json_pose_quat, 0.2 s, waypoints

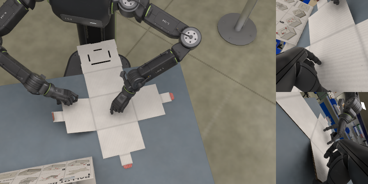R 466 5 39, 22 25 -94, -25 95 19, 29, tips 13 10 91, 13 68 91, 5 36 62, -8 34 56, -17 33 50. L 432 231 13, 0 0 -100, -82 57 0, 48, tips 11 2 105, 11 -81 105, 5 -36 61, -8 -34 55, -18 -33 49. Base. Camera 1067 343 1489, -44 -2 -90, -16 98 6
{"right": {"position": [0.466, 0.005, 0.039], "rotation": [0.128, -0.115, 0.979, 0.113], "gripper": 0.029, "thumb": [0.013, 0.010, 0.091], "index": [0.013, 0.068, 0.091], "middle": [0.005, 0.036, 0.062], "ring": [-0.008, 0.034, 0.056], "little": [-0.017, 0.033, 0.050]}, "left": {"position": [0.432, 0.231, 0.013], "rotation": [0.001, 0.463, -0.886, 0.000], "gripper": 0.048, "thumb": [0.011, 0.002, 0.105], "index": [0.011, -0.081, 0.105], "middle": [0.005, -0.036, 0.061], "ring": [-0.008, -0.034, 0.055], "little": [-0.018, -0.033, 0.049]}, "base": [0.000, 0.000, 0.000]}

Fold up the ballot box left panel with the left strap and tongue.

{"right": {"position": [0.455, 0.031, 0.085], "rotation": [0.147, -0.130, 0.977, 0.081], "index": [0.013, 0.067, 0.091], "ring": [-0.009, 0.034, 0.056], "little": [-0.017, 0.033, 0.049]}, "left": {"position": [0.430, 0.233, 0.003], "rotation": [0.003, 0.464, -0.886, 0.000], "gripper": 0.049, "thumb": [0.013, 0.003, 0.105], "index": [0.013, -0.081, 0.105], "ring": [-0.008, -0.034, 0.054], "little": [-0.017, -0.033, 0.050]}}
